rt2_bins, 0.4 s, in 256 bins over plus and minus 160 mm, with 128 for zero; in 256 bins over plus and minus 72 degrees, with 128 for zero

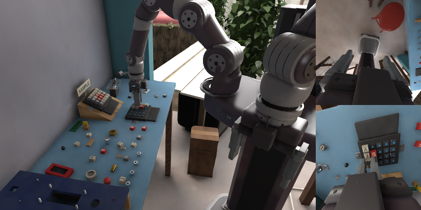R 109 -573 45, 0 1 -100, 84 54 1, 17. L 331 56 250, 0 0 -100, 0 -100 0, 94. Base. Camera 690 123 585, -61 -59 -53, -69 72 -1

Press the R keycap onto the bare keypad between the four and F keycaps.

0 128 128 128 128 128 129 168 128 128 128 128 128 128 0 128 128 128
